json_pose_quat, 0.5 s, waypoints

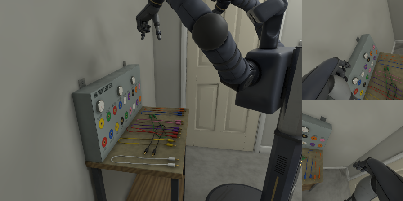R 374 2 1340, 0 0 -100, 100 0 0, 96, tips 15 -12 123, 21 106 124, 4 106 125, -13 107 122, -28 104 102. L 378 422 1347, 0 0 -100, -100 0 0, 72, tips 15 12 123, 15 -105 124, 6 -44 75, -10 -40 70, -22 -39 62. Base. Camera -278 963 1369, 73 -59 -35, -64 -77 -5
{"right": {"position": [0.374, 0.002, 1.340], "rotation": [0.000, -0.707, -0.707, 0.000], "gripper": 0.096, "thumb": [0.015, -0.012, 0.123], "index": [0.021, 0.106, 0.124], "middle": [0.004, 0.106, 0.125], "ring": [-0.013, 0.107, 0.122], "little": [-0.028, 0.104, 0.102]}, "left": {"position": [0.378, 0.422, 1.347], "rotation": [0.000, -0.707, 0.707, 0.000], "gripper": 0.072, "thumb": [0.015, 0.012, 0.123], "index": [0.015, -0.105, 0.124], "middle": [0.006, -0.044, 0.075], "ring": [-0.010, -0.040, 0.070], "little": [-0.022, -0.039, 0.062]}, "base": [0.000, 0.000, 0.000]}

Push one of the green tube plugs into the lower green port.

{"right": {"position": [0.374, 0.001, 1.340]}, "left": {"position": [0.375, 0.421, 1.332], "rotation": [-0.006, -0.692, 0.722, -0.007], "gripper": 0.054, "thumb": [0.015, 0.001, 0.124], "index": [0.015, -0.088, 0.123], "ring": [-0.010, -0.040, 0.066], "little": [-0.021, -0.039, 0.060]}}
